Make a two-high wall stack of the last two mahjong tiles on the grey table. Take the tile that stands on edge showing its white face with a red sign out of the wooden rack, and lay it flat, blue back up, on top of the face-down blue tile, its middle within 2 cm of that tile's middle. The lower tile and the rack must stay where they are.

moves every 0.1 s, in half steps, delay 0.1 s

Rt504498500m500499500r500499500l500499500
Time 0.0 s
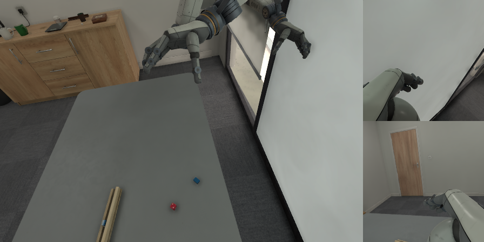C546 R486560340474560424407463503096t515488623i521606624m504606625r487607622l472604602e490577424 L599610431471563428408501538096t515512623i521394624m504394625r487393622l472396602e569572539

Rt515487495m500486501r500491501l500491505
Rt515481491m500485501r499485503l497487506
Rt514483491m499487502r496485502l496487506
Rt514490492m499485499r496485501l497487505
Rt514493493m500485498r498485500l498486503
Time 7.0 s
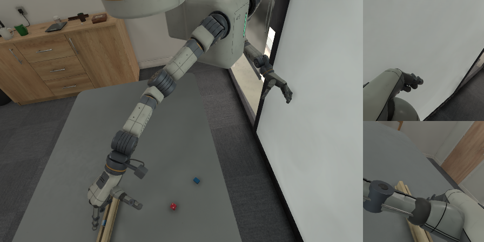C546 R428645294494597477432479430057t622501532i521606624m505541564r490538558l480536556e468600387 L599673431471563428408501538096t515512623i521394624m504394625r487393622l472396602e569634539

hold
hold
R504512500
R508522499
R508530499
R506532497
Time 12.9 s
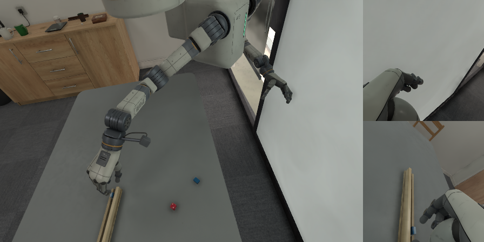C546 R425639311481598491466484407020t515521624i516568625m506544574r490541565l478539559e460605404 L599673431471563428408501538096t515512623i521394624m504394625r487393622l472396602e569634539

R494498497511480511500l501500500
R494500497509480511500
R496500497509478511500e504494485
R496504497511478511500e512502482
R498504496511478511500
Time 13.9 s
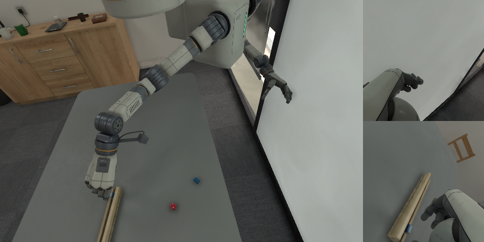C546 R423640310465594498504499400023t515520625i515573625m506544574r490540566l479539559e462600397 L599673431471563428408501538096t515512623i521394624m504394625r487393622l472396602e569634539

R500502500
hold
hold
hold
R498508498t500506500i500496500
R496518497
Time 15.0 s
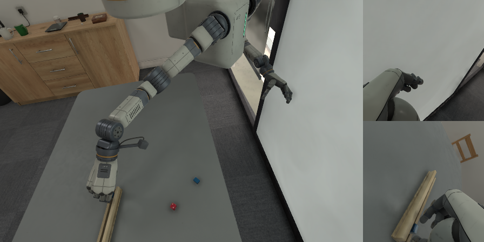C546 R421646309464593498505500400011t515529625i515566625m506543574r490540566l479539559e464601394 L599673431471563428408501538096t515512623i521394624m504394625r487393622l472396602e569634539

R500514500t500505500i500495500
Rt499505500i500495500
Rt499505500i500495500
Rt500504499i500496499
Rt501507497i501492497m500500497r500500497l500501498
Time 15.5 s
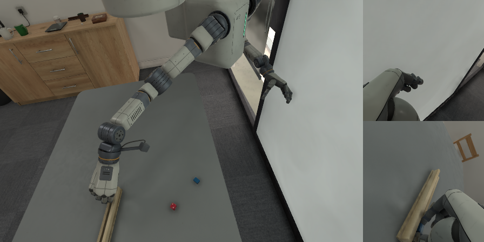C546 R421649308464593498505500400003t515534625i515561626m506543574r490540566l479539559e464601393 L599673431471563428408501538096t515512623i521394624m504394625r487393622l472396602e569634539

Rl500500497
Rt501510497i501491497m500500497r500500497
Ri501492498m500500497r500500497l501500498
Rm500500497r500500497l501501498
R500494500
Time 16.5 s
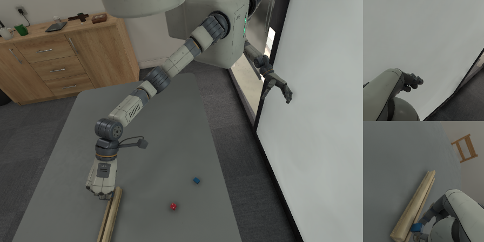C546 R421643309465594498504500400002t515535625i515561626m506544567r490540559l479540553e463600394 L599673431471563428408501538096t515512623i521394624m504394625r487393622l472396602e569634539

R500480504494508487500i501493498l500500501
hold
hold
hold
R510498501497504494500
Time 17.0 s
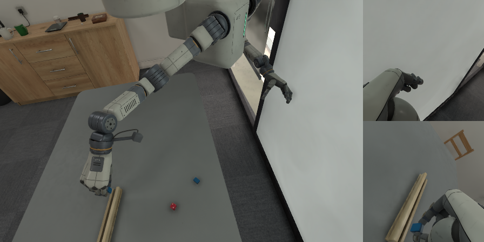C546 R422639309474596497499496400002t515535625i516561626m507544567r490541560l479540554e462599395 L599673431471563428408501538096t515512623i521394624m504394625r487393622l472396602e569634539

R523496505495508489500
R536496512494512483500
R546496514491516477500
R556496515490518471500
R561498517490520469500
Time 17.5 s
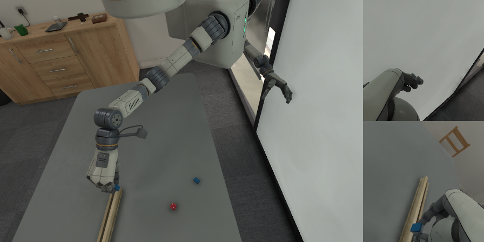C546 R429638311485599493489492401002t515535625i516561626m507544567r490541560l479540554e461604400 L599673431471563428408501538096t515512623i521394624m504394625r487393622l472396602e569634539

R563500516490520469500
R567502518488520469500
R567504520488518469500
R569506520488518467500
R569508518490520467500
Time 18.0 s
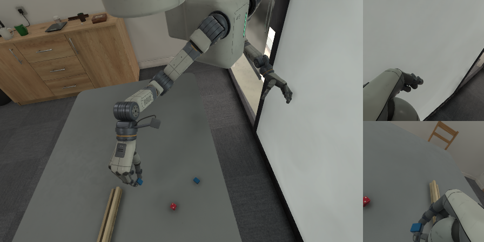C546 R447638316511598483468487406002t515535625i516561626m507544567r490541560l479540554e464616410 L599673431471563428408501538096t515512623i521394624m504394625r487393622l472396602e569634539

R567510520490520469500
R565512520490520469500
R565514520490518469500
R565516518488518469500
R563518518488518469500e549540534
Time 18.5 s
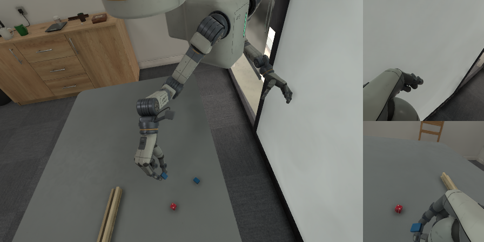C546 R466640321534589469448490415002t515535625i516561626m507544567r490541560l479540554e474629418 L599673431471563428408501538096t515512623i521394624m504394625r487393622l472396602e569634539

R561518519490520469500
R559520517490520471500
R548518514491516475500
R540516513491512477500
R527512509494510483500
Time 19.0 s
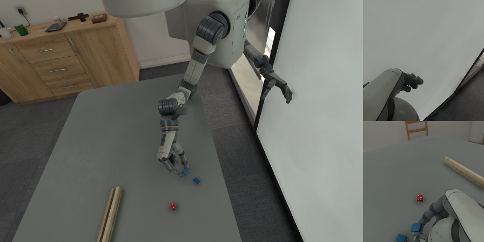C546 R483645325549573453432499427002t515535625i516561626m507544567r490541560l479540554e490639427 L599673431471563428408501538096t515512623i521394624m504394625r487393622l472396602e569634539

R519508506497506488500
hold
R502502500
R500502500500500500500
hold
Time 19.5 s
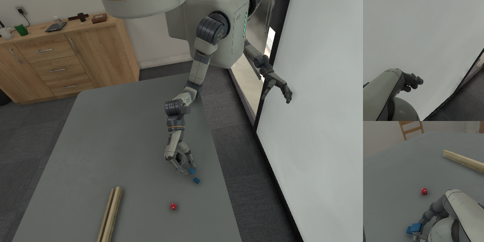C546 R487646326553567448429503430002t515535625i516561626m507544567r490541560l479540554e496641430 L599673431471563428408501538096t515512623i521394624m504394625r487393622l472396602e569634539

R500500498
R505504489
R510510483
R513514478498500502500
R514516480
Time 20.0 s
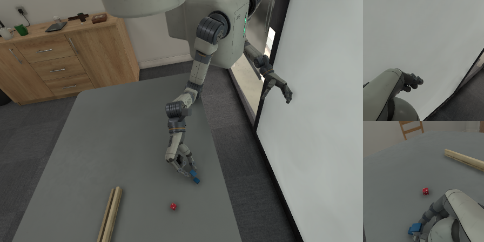C546 R488647324553567448429503430002t515535625i516561626m507544567r490541560l479540554e496642428 L599673431471563428408501538096t515512623i521394624m504394625r487393622l472396602e569634539

R508516487
R503512494
R500510498
R500510500
R500508502
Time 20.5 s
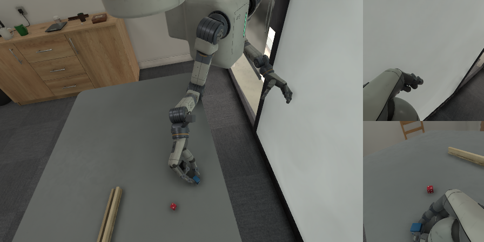C546 R490651321553567447428501430002t515535625i516561626m507544567r490541560l479540554e498642426 L599673431471563428408501538096t515512623i521394624m504394625r487393622l472396602e569634539

R500506502
hold
R498504500
hold
hold
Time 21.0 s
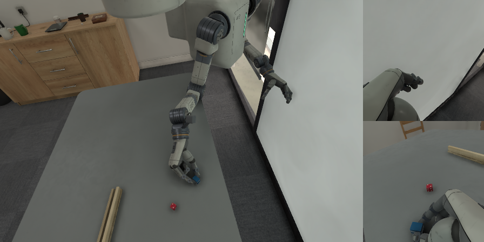C546 R490652321553567447429502430002t516535625i516560626m507544567r490541560l479540554e499642427 L599673431471563428408501538096t515512623i521394624m504394625r487393622l472396602e569634539

hold
Rt501505499i501496499
R502500500502498502500t500501500i500499500
Rt500499500i500501500
R500500500t499497500i499503500
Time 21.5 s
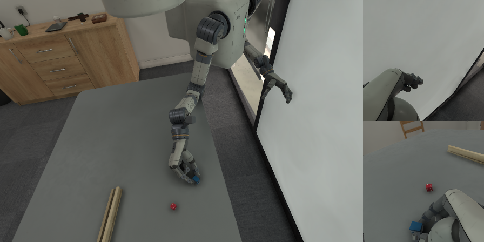C546 R490652321553567448429502430003t516534625i516561626m507544567r490541560l479540554e498642427 L599673431471563428408501538096t515512623i521394624m504394625r487393622l472396602e569634539

R498492500t499494499i499505499
R496480502498500498500t499484499i499515499m500500502r500500502l500500502
R491464507t500488499i500511499m500501503r500498503
R485448512t500492500i500507500m500501503r500498503
R480434519m500499505r500499503l500500502
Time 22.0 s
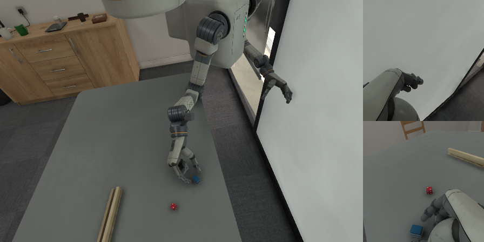C546 R489648322553567448429501430022t515521625i515573625m507544569r491541562l478540556e497642427 L599673431471563428408501538096t515512623i521394624m504394625r487393622l472396602e569634539

R475426523i500499500r500501503
R477436523t500501500r500500502l500500502
R482454516r500500502l501499502
R489478509
R496494502
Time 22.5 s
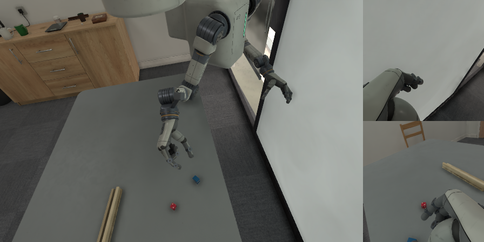C546 R483631328553567448429501429023t515520625i515573625m507543574r491540566l479540559e489639425 L599673431471563428408501538096t515512623i521394624m504394625r487393622l472396602e569634539

hold
hold
hold
hold
hold
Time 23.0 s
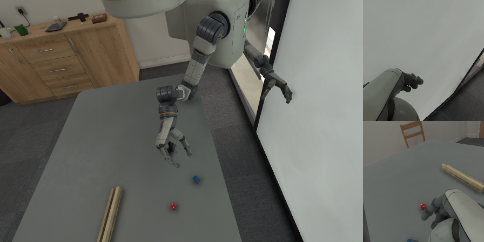C546 R483631328553567448429501429023t515520625i515573625m507543574r491540566l479539559e489639425 L599673431471563428408501538096t515512623i521394624m504394625r487393622l472396602e569634539

hold
hold
hold
hold
hold
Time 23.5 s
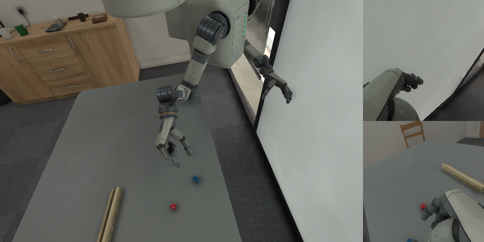C546 R483631328553567448429501429023t515520625i515573625m507543574r491540566l479539559e489639425 L599673431471563428408501538096t515512623i521394624m504394625r487393622l472396602e569634539

done
